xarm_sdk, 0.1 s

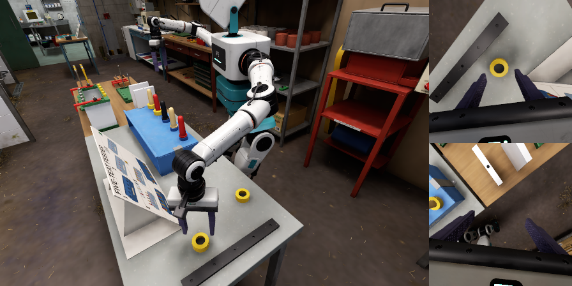R 400 -440 276, 0 0 -100, -50 -87 0, 128. L 441 658 61, -1 -1 -100, 93 -37 0, 71. Base. Camera 483 1038 643, -22 -79 -57, -95 30 -4
right.set_servo_cartesian([400.2, -439.7, 275.5, -180.0, -0.2, -29.8])
right.set_gripper_position(850)
left.set_servo_cartesian([440.6, 658.3, 61.3, -179.9, 0.6, 68.3])
left.set_gripper_position(475)
base.move(0.0, 0.0, 0.0)

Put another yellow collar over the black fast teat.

right.set_servo_cartesian([400.2, -439.8, 275.3, -180.0, -0.2, -29.8])
left.set_servo_cartesian([439.9, 666.8, 44.3, -179.8, -0.2, 71.5])
